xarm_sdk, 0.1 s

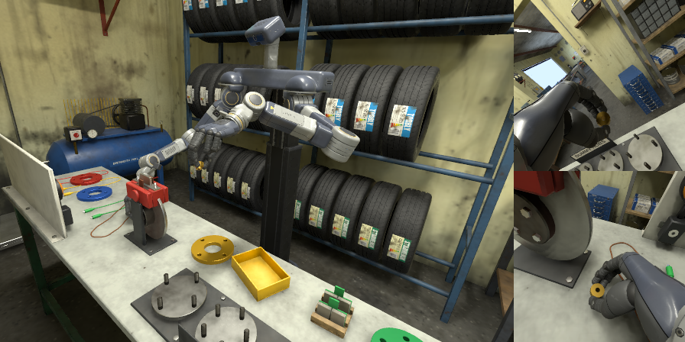R 615 -106 822, -6 48 -88, 99 12 0, 19, tips 15 30 124, 23 63 125, 6 64 125, -10 43 56, -22 42 51. L 603 292 1152, 44 7 -90, -89 -12 -45, 19, tips 15 -30 124, 24 -64 126, 6 -63 125, -10 -43 56, -22 -42 51. Base. Camera 974 855 1379, -68 -65 -34, -70 71 5
right.set_servo_cartesian([615.2, -105.7, 821.9, -179.9, -28.7, 97.0])
right.set_gripper_position(165)
right.move_thumb(14.6, 29.9, 124.3)
right.move_index(23.4, 62.9, 124.8)
right.move_middle(5.9, 64.2, 125.2)
right.move_ring(-10.1, 43.3, 55.7)
right.move_little(-21.9, 41.8, 51.1)
left.set_servo_cartesian([602.9, 291.6, 1152.1, -153.5, 0.5, -82.2])
left.set_gripper_position(165)
left.move_thumb(15.3, -30.0, 124.2)
left.move_index(24.2, -64.3, 125.6)
left.move_middle(5.9, -62.9, 124.7)
left.move_ring(-10.0, -42.9, 56.0)
left.move_little(-21.8, -41.8, 51.1)
base.move(0.0, 0.0, 0.0)

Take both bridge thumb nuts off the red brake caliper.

right.set_servo_cartesian([615.5, -106.0, 817.1, -180.0, -28.5, 96.9])
right.set_gripper_position(32)
right.move_thumb(15.5, 43.7, 120.4)
right.move_index(22.6, 57.1, 122.9)
right.move_middle(5.8, 57.3, 122.3)
right.move_ring(-10.2, 43.7, 55.4)
right.move_little(-21.3, 41.1, 51.3)
left.set_servo_cartesian([602.9, 291.0, 1152.1, -153.6, 0.4, -82.1])
left.set_gripper_position(33)
left.move_thumb(16.9, -43.9, 120.4)
left.move_index(22.9, -56.3, 123.5)
left.move_middle(5.8, -57.1, 122.6)
left.move_ring(-10.1, -43.1, 55.8)
left.move_little(-21.4, -41.8, 51.1)
base.move(-0.1, -0.1, 0.0)
